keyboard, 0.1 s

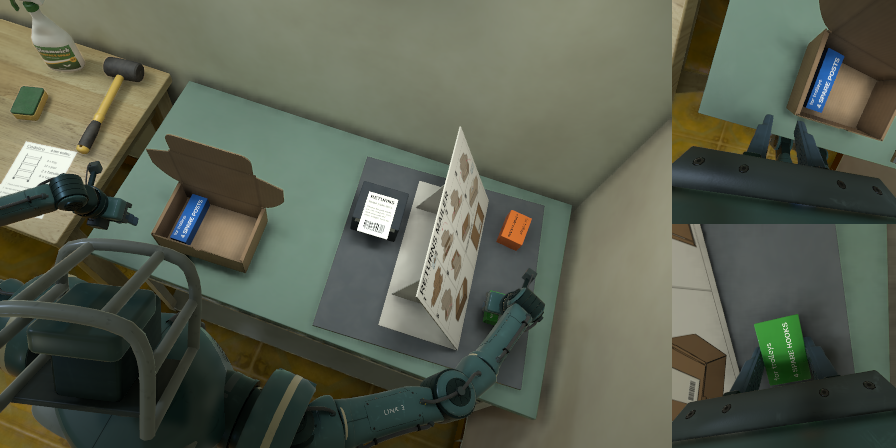R 476 1228 360, 7 97 24, 96 0 -28, 53. L -457 1105 534, 20 96 18, 97 -16 -19, 31. Base. Camera 1262, 4 90 43, 100 -5 0

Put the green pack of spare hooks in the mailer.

R> r7 x2
